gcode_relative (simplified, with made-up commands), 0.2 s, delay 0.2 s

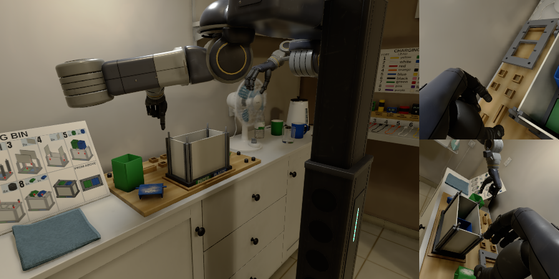R 340 -286 355, 10 29 -95, 30 90 31, 42, tips 15 18 124, 21 75 125, 4 75 125, -12 76 122, -28 78 110. L 482 122 246, 3 -6 -100, -84 54 -6, 25, tips 15 -19 125, 15 -74 125, 6 -44 74, -10 -40 66, -22 -39 59. Base. Camera -318 658 449, 69 -67 -27, -70 -71 -2

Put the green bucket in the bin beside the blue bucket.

T1 G91 G1 X0.0 Y0.0 Z0.0 A0.0 B0.0 C0.0 S42.4
T2 G91 G1 X13.7 Y36.8 Z-21.2 A0.2 B0.1 C1.8 S24.2
